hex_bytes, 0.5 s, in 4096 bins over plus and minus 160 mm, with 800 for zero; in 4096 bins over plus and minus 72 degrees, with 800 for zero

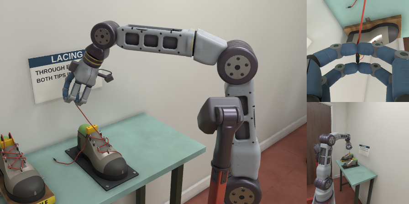R -259 405 891, -51 86 3, 33 23 -92, 0, tips 19 -7 130, 18 6 131, -18 6 131, -18 -7 131. Base. Camera 697, 1 41 91, 100 -2 0

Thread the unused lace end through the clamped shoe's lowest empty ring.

3036BA507838656939FFA800800800800800800800800800800800800800800800
